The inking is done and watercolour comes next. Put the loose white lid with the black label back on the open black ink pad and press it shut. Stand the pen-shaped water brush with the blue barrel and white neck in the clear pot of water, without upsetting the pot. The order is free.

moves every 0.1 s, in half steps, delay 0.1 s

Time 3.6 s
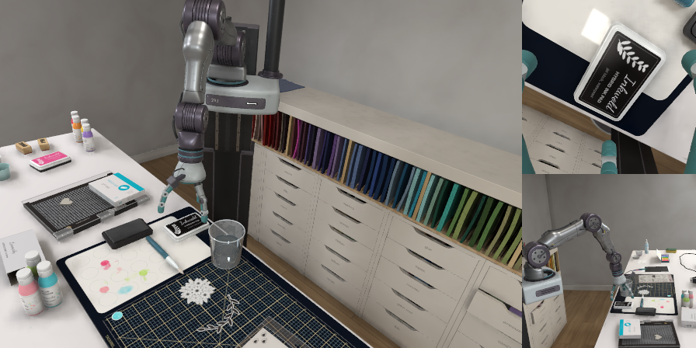C529 R463633437498599484431510571115t500436623i556532624m444532624e467528476

R482542516519500497500t500498500i502501499m498501499
R488540511512502498500
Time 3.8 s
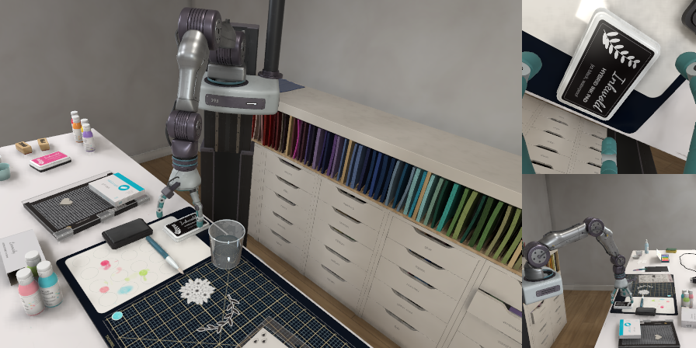C529 R460638440499600494431503572109t500438624i553531624m447531624e465533475

R493538507t500497499
R497536504
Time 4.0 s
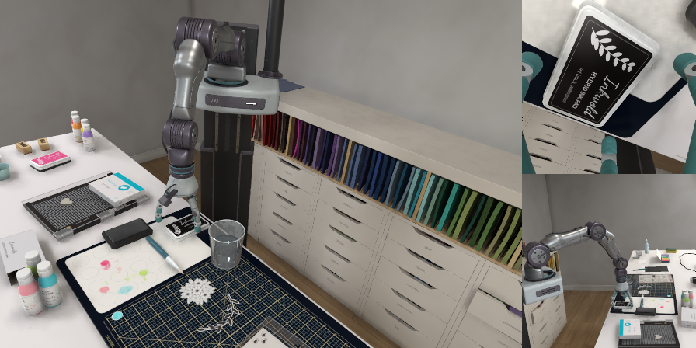C529 R459642441500600499431500572110t500438624i553531624m447531624e464538474

R497522504
R500508502
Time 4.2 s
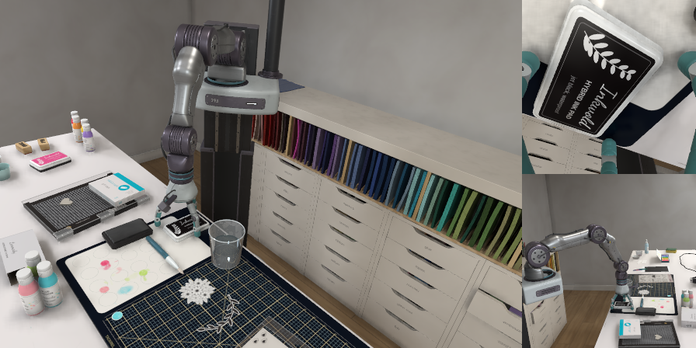C529 R459645441500600500431500573113t500437623i555532623m445532623e464541473

hold
hold
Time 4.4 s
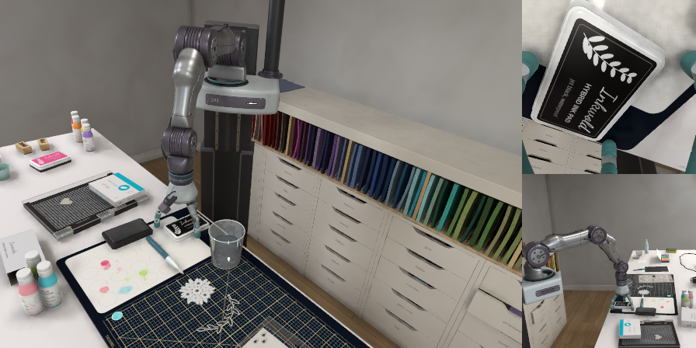C529 R459646441500600500431500573115t500436623i556532623m444532623e464542473

Rt500514500i489494500m511494500
hold
Ri488493500m511493500
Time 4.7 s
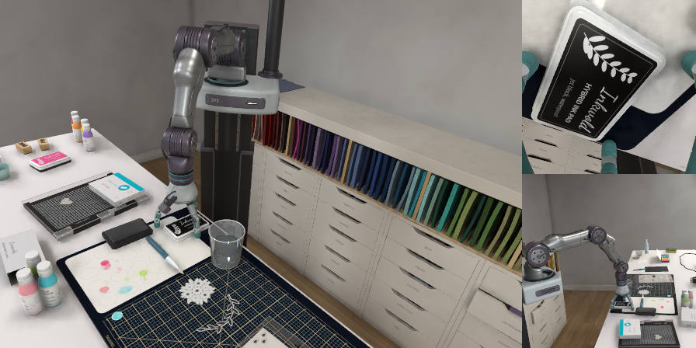C529 R459646441500600500431500573114t500437623i556532623m445532623e464542473

Rt500509501i488493501m512493501
Rt500507501i488493501m512493501
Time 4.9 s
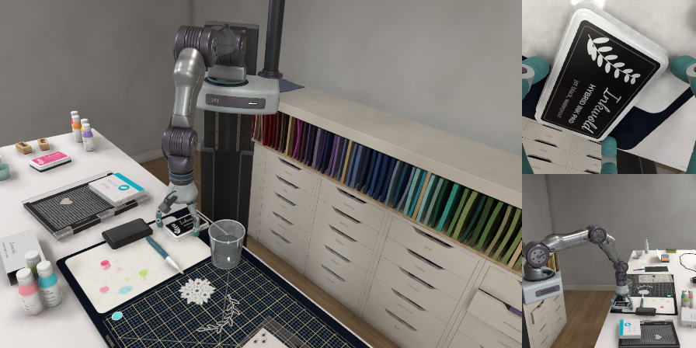C529 R459645441500600499431500573099t500445622i549528622m451529622e464541473

Rt500495501i498499501m513493501
Rm512493501
